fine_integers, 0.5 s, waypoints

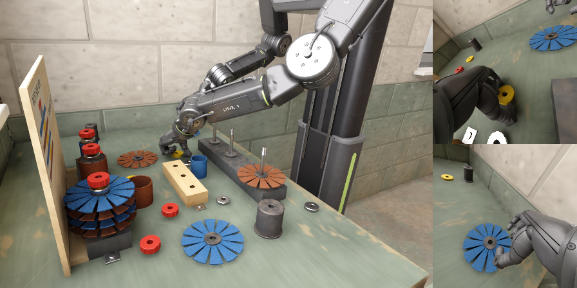R 297 -299 46, 27 18 -94, 56 -83 0, 26, tips 13 12 90, 13 66 92, 5 36 62, -8 34 55, -18 33 50. L 404 -119 -1, -21 -15 -97, -60 80 1, 30, tips 13 -11 91, 13 -69 91, 5 -37 62, -8 -34 55, -18 -33 50. Base. Camera 658 595 358, -44 -81 -39, -88 46 4
29719,-29931,4557,-28744,-8742,-4842,2589,1335,1247,9019,1310,6574,9187,512,3618,6233,-831,3402,5537,-1833,3335,5002,40415,-11870,-148,9164,-27427,1110,2967,1338,-1051,9070,1316,-6876,9138,524,-3680,6233,-810,-3355,5506,-1813,-3275,4972,0,0,0

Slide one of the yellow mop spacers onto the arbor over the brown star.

29835,-29972,4532,-28695,-8790,-4820,2650,1330,1242,9016,1306,6578,9182,514,3619,6243,-833,3407,5493,-1821,3336,5012,40356,-11853,-372,9151,-27432,1130,1900,1338,-1649,9071,1445,-5887,9126,525,-3681,6243,-800,-3384,5482,-1798,-3276,4979,15,5,1
